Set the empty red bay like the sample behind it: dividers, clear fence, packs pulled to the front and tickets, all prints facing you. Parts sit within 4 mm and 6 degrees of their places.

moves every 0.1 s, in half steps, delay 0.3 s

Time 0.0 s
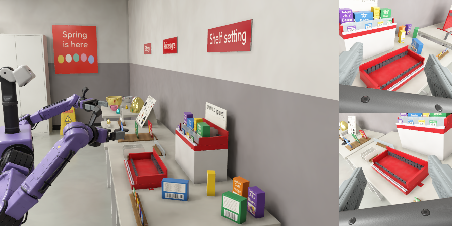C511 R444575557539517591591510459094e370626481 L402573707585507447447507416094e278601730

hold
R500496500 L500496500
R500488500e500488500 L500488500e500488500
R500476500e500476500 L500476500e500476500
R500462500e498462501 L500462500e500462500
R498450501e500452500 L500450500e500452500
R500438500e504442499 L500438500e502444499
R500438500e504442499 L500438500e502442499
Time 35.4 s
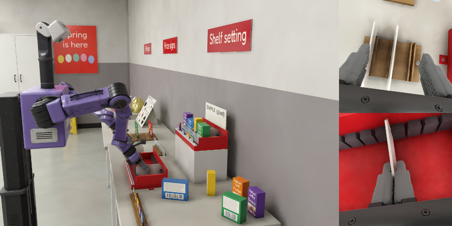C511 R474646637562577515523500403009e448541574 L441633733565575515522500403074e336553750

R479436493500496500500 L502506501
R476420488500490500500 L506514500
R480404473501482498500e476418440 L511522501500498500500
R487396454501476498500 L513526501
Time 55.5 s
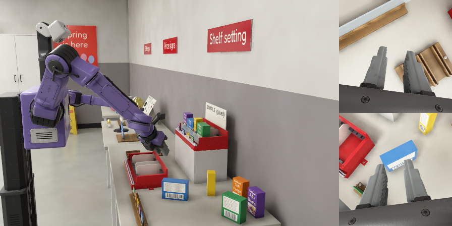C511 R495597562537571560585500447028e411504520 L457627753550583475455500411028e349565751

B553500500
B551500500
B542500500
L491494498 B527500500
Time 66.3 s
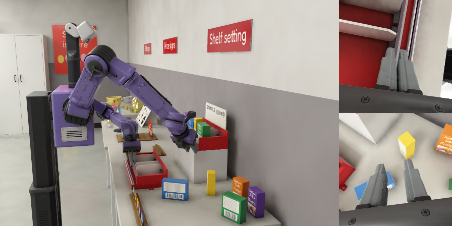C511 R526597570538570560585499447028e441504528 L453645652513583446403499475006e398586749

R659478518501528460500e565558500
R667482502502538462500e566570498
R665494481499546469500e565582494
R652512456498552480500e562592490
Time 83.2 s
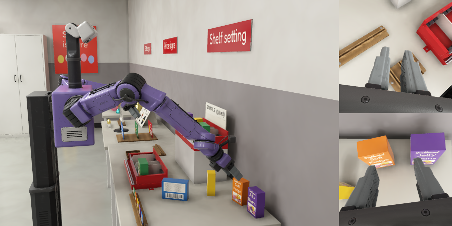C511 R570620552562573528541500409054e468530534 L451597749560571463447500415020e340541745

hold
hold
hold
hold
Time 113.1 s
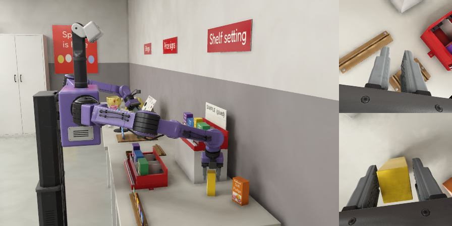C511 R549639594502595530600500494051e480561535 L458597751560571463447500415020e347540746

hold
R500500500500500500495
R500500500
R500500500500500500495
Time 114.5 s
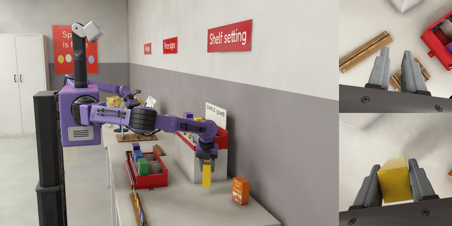C511 R544628597508595529597499476040e477556529 L458597751560571463447500415020e347540746

R461476524500550500500
R459476524500550500500
R457476523500548500500
R457476523500548500500
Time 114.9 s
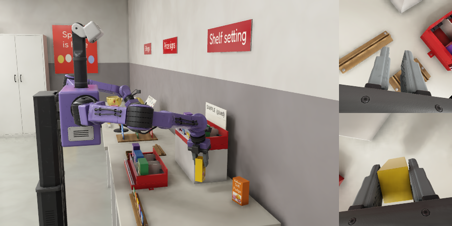C511 R537624601515595526586500450040e474553526 L458597751560571463447500415020e347540746

R455476525500548500500
R453478526501550502500
R453476526501550502500e508492512
R455478525500550500500
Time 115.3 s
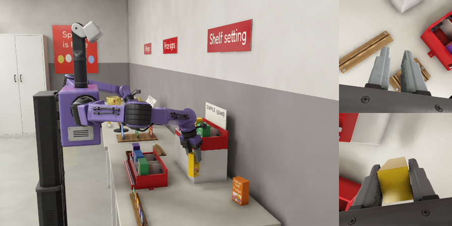C511 R530620605523595521569500427040e473551524 L458597751560571463447500415020e347540746

R455478525500550500500
R455478524500548500500
R455476524500548500500
R453478524500548500500
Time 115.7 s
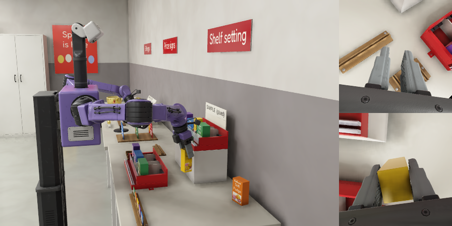C511 R523616609527595514545500411040e474549526 L458597751560571463447500415020e347540746

R453478524500550500500
R453478524500550500500
R455478524501550502500
R455478524501548502500
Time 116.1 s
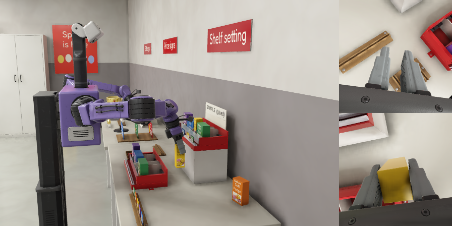C511 R515612613530595506518500402040e477546530 L458597751560571463447500415020e347540746

R453478524500548500500
R453476524500548500500
R451478525500550500500
R451478525501550502500
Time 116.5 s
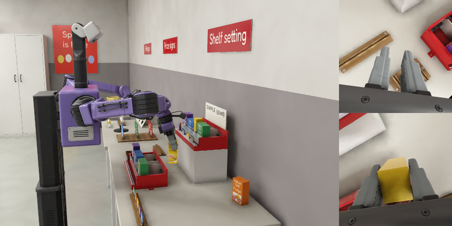C511 R507609617530595497489500401040e480543537 L458597751560571463447500415020e347540746

R449478525501548502500
R449476525500548500500
R449476525500548500500
R447476526500548500500
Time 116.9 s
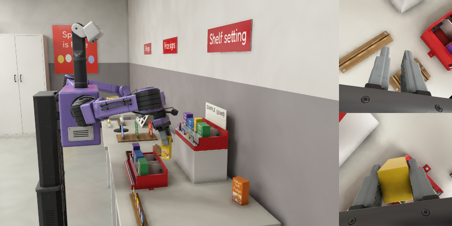C511 R499605622528595489461501408040e482540545 L458597751560571463447500415020e347540746

R447478526501548502500
R448480528500548500500
R450484527500550500500
R449488525500550500500
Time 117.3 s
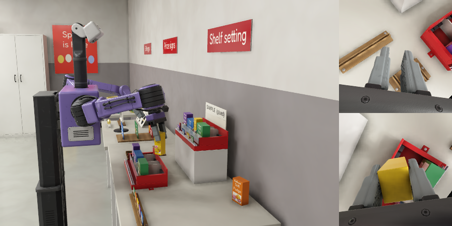C511 R490601626524595481437501423040e484538553 L458597751560571463447500415020e347540746

R451494525501548502500
R453498524501548502500
R453506524501548502500
R450522527500542500500
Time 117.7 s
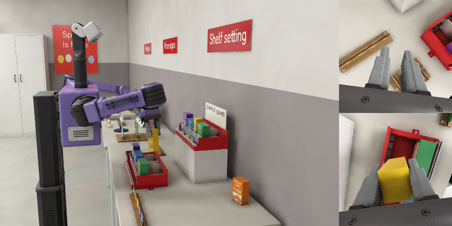C511 R482598630518595475417501444040e485538561 L458597751560571463447500415020e347540746

R446542528500534500500
R451570527500520500500
R462588521
R479584512
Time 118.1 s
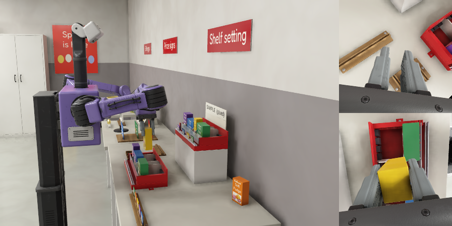C511 R473599635510595472405500469040e486542568 L458597751560571463447500415020e347540746

R489566505
R496536501
hold
R500504500
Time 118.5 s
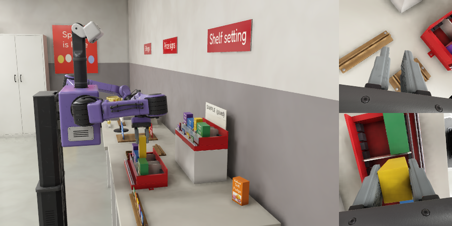C511 R466611638507595470403500477040e487551575 L458597751560571463447500415020e347540746

hold
hold
hold
R499512498498502501500
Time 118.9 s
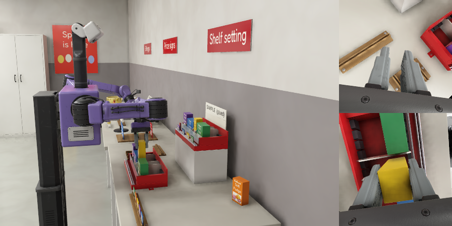C511 R466616639507595471403500477040e487554575 L458597751560571463447500415020e347540746

R497526497
R495538497498502501500
R498544499
R498544499
R496544499
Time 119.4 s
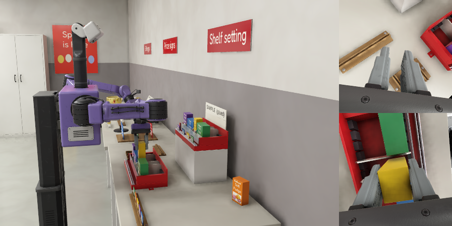C511 R466619638507595470402500478040e487555575 L458597751560571463447500415020e347540746

R495538497
R493534498
R496526499
R496522499
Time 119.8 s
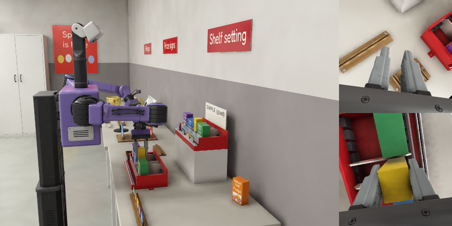C511 R465626638507595470402500478040e487560576 L458597751560571463447500415020e347540746

R498518499
R499516498
R500510500
hold
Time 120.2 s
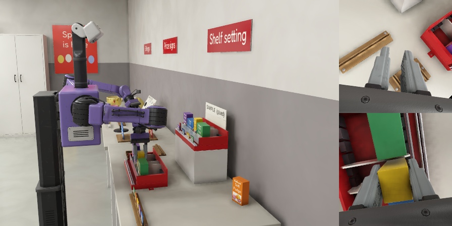C511 R464631638507595470402500478040e487563576 L458597751560571463447500415020e347540746

hold
R500500500500500500510
R500496500
R501480502
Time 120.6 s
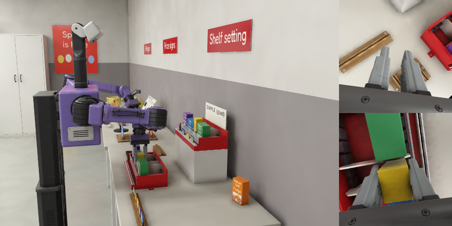C511 R464632638507595470402500478040e487564576 L458597751560571463447500415020e347540746

R501458504
R501442504498490499500
R506434500495480497500
R514440490491468498500
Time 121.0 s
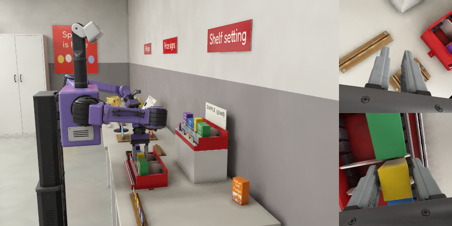C511 R464631638506595470402500478050e487564576 L458597751560571463447500415020e347540746

R523450479489460497500
R530468468488456495500
R533482463490456495500
R533494463490456495500
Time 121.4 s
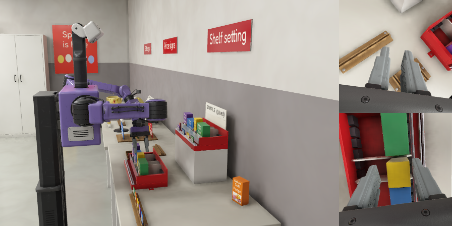C511 R466621638511594468406500466050e487556577 L458597751560571463447500415020e347540746

R533500463490454495500
R535506463490454493500
R534510461491454492500
R538514458491454490500
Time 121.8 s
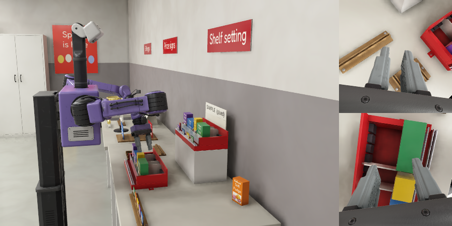C511 R471618632523592467418500443050e487548574 L458597751560571463447500415020e347540746

R539518455493454490500
R542522450493454490500
R542524450493456490500
R544524450493456490500
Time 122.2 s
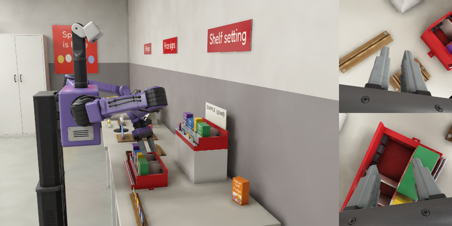C511 R478619625536589470436500423050e486543569 L458597751560571463447500415020e347540746

R544524450495456489500
R543526448495454489500
R543528448497454490500
R543528448497454488500
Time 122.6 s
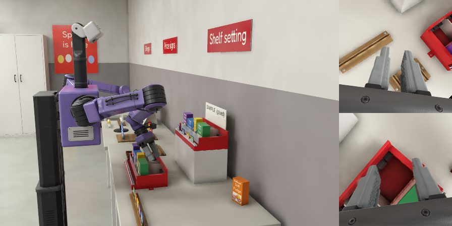C511 R485623617548585478458500409050e486540560 L458597751560571463447500415020e347540746

R545528447499454488500
R547530445499454488500
R548530442499456490500
R545530441501458489500
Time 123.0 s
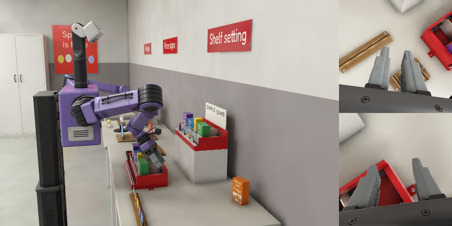C511 R493628609557581491484500401050e483539547 L458597751560571463447500415020e347540746

R544528444501462489500
R535524455502470491500
R526518467500478494500
R513510482
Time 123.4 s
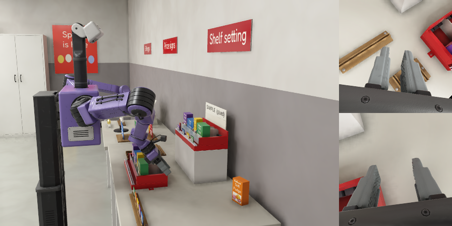C511 R501633599563577506510500400050e476541531 L458597751560571463447500415020e347540746

hold
hold
R500500500
hold
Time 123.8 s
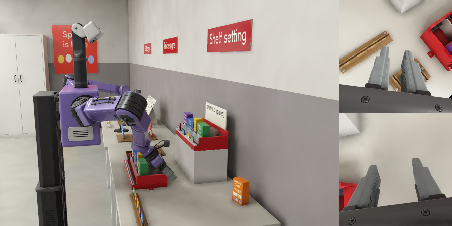C511 R505636594564575514522500403050e468544520 L458597751560571463447500415020e347540746

hold
B496500500
B486500500
B472500500
R493496498 B458500500
B447500500
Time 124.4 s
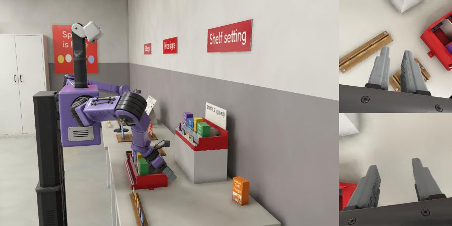C511 R505636594564575514522500403050e467544519 L458597751559571463447500415020e346540746

B441500500
B439500500
B442500500
B449500500
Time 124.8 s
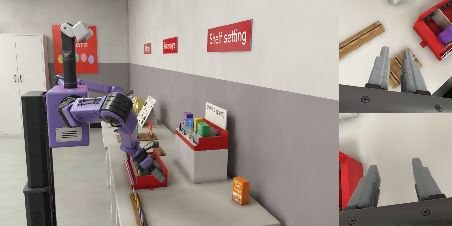C511 R490637590564575514522500402050e452544515 L442597747559571463447500415020e331540743

B460500500
B474500500
B489500500
hold
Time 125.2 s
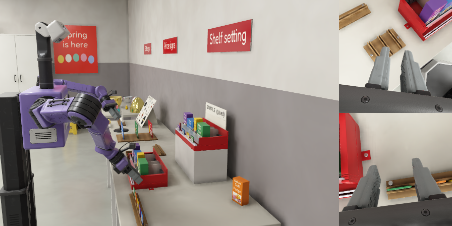C511 R465636584565575514522500402050e428544510 L418597741560571463447500415020e307540737

hold
hold
hold
hold
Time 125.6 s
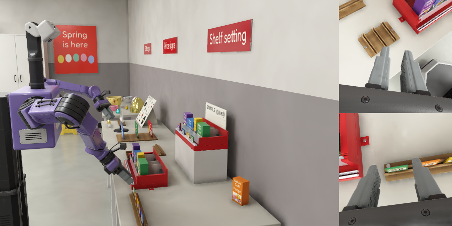C511 R459636582565575514522500402050e422544508 L411597740560571463447500415020e301540735

hold
hold
hold
hold
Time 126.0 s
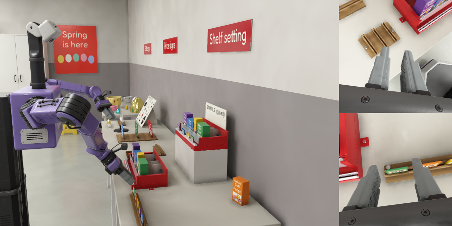C511 R459636582564575514522500402050e422544508 L412597740560571463447500415020e301540735

hold
R505516503
R510534505500498500500
R514542506
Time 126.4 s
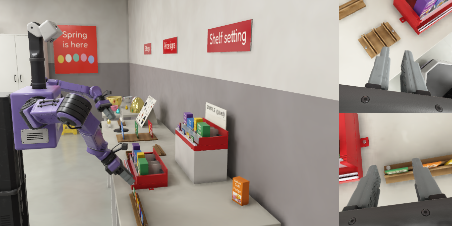C511 R459636583564575514522500402050e422544508 L412597740560571463447500415020e301540735

R512540505
R507536504
R505534503
R504532501
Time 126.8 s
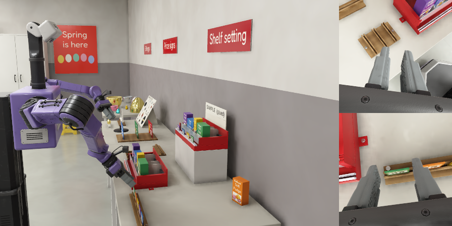C511 R461641583564575515523500403050e424546510 L412597740560571463447500415020e301540735

R504528501
R504520499
hold
hold
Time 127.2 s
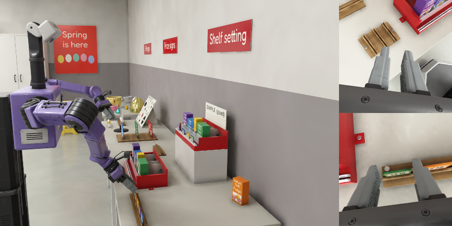C511 R462646584564575515523500403050e427549513 L412597740560571463447500415020e301540735

hold
R500500500500500500496
hold
R500500500500500500496
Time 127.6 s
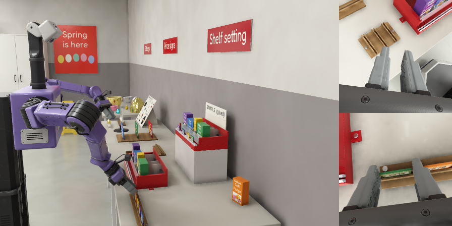C511 R462649584564575515523500403050e428550514 L412597740560571463447500415020e301540735

hold
R500500500500500500496
hold
R500496500
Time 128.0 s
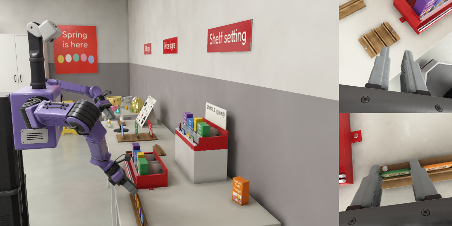C511 R462649584564575515523500403043e428550514 L412597740560571463447500415020e301540735

R500482500
R499464504
R495448524
R489442549
R483450578
R481464599
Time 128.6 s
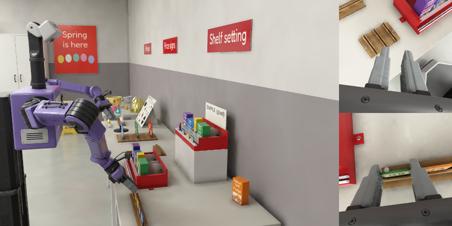C511 R462645584564575515523500403043e427549513 L412597740560571463447500415020e301540735

R476480613
R476492617
R476500611
R478506598
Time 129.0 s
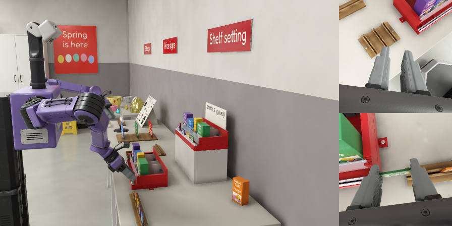C511 R460638597564575515523499403043e432544521 L412597740560571463447500415020e301540735

R483512571
R489518547
R494514523
R498508509
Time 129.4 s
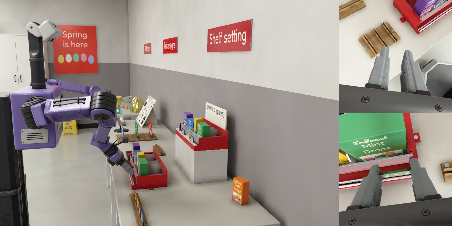C511 R456638615564575515523499403043e439546541 L412597740560571463447500415020e301540735

hold
hold
hold
R502502499
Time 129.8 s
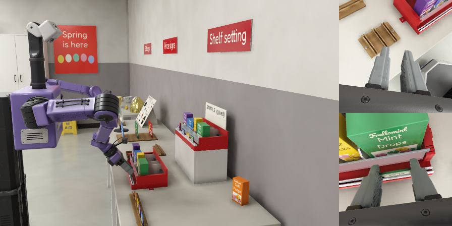C511 R455640619564575515523500403043e441548547 L412597740560571463447500415020e301540735

R504506499
R503510497501500502500
R503512497
R502512499
R502512499
R500512500
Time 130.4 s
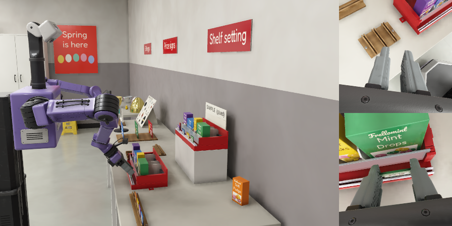C511 R455641619564575515523500403043e441549547 L412597740560571463447500415020e301540735

R500514500
R500514500
R500514500
R500510500
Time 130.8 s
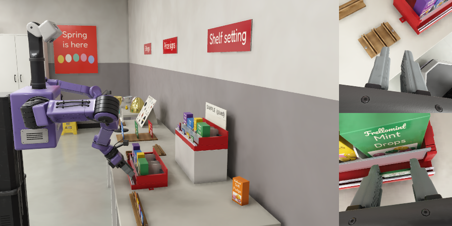C511 R455643619564576515523500403043e441550547 L412597740560571463447500415020e301540735

hold
R500500500
hold
hold
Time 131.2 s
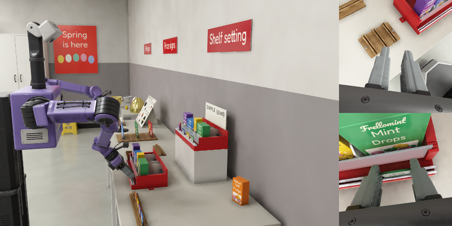C511 R455645619564576515523500403044e441552548 L412597740560571463447500415020e301540735

hold
hold
hold
R500500500500500500510
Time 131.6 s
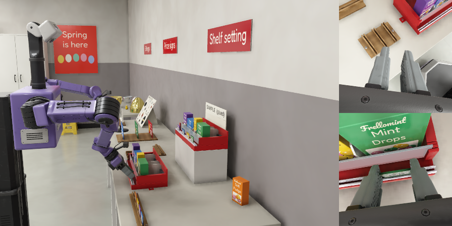C511 R455645619564576515523500403043e441552548 L412597740560571463447500415020e301540735

R500500500500500500506
hold
hold
R498494499
R491476498
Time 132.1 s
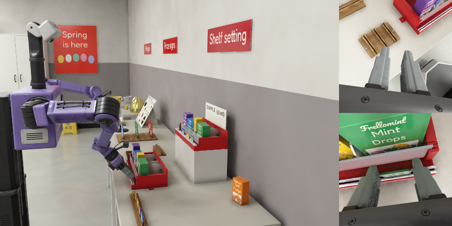C511 R455645619564576515523500403049e441552548 L412597740560571463447500415020e301540735

R487456489
R485442471
R490440445
R503454410
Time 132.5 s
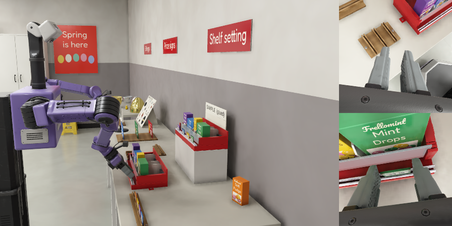C511 R455643619564576515523500403049e441551548 L412597740560571463447500415020e301540735

R514474383499500498500
R524492368
R527502363
R529506363499502498500
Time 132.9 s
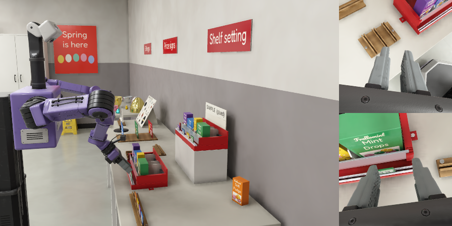C511 R454634609564576515523500403049e438544538 L412597740560571463447500415020e301540735

R529510363
R530510360
R528510367e333570376
R522508396502500499500
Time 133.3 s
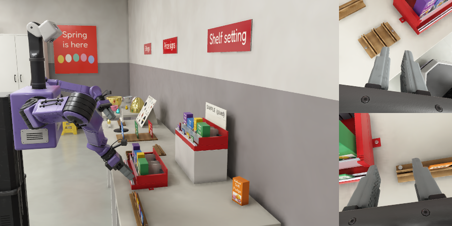C511 R459634586564575515523500403049e425543512 L412597740560571463447500415020e301540735

R515508429e338644437
R510508449e362636469
R510506447e390592488
R511506445
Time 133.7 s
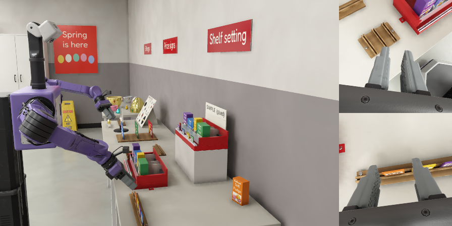C511 R464635565565575515523500403049e399554490 L412597739560571463447500415020e301541735

R511504451
R507502467499502498500
hold
hold
